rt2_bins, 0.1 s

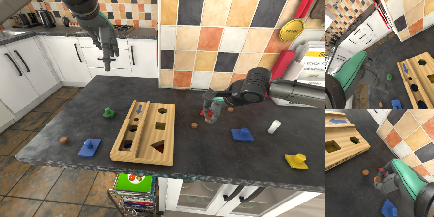R 497 -217 62, 0 0 -100, 99 13 0, 9, tips 15 30 124, 15 64 125, 7 44 67, -10 40 59, -21 39 53. L 567 109 264, 0 0 -100, -100 0 0, 96, tips 15 12 123, 21 -106 124, 4 -106 125, -13 -107 122, -28 -104 102. Base. Camera 140 -8 414, 77 -7 -64, -9 -100 1

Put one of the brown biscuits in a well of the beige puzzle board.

0 128 145 131 128 127 134 255 128 128 128 128 128 128 128 128 128 128 128 128 128 128 128 128 128 128 128 128 128 0 128 128 128 128 128 128 128 128 128 128 128 128 128 128 128 128 128 128
